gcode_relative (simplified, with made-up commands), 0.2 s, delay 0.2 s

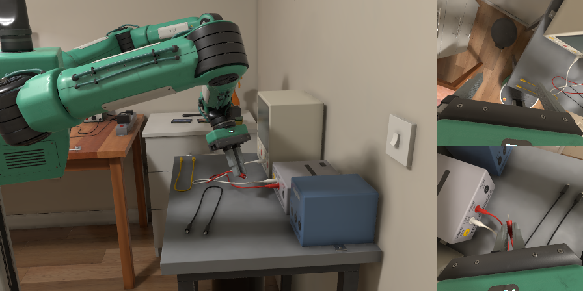R 563 -181 83, 13 -49 -86, -96 -27 0, 10. L 639 254 252, 0 0 -100, 0 -100 0, 110. Base. Camera 190 -1093 470, 31 90 -30, 94 -33 -2

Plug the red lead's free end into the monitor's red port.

T1 G91 G1 X13.9 Y27.1 Z0.1 A-0.1 B-0.1 C8.2 S0.2
